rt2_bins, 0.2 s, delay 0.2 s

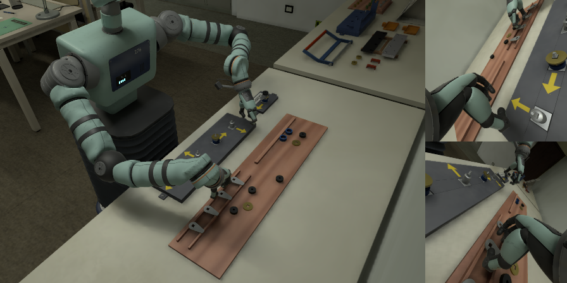R 590 -137 23, 0 0 -100, 0 100 0, 20, tips 13 17 90, 14 62 91, 6 37 62. L 497 172 53, 0 0 -100, -91 42 0, 23, tips 13 -15 90, 13 -64 91, 5 -37 62. Base. Camera 991 -681 795, -47 60 -65, 81 58 -5

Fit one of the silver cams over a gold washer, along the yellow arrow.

0 128 127 125 128 128 128 191 128 128 128 128 128 128 128 128 128 128 128 128 128 128 128 183 128 128 128 128 128 128 128 128 128 128 128 128
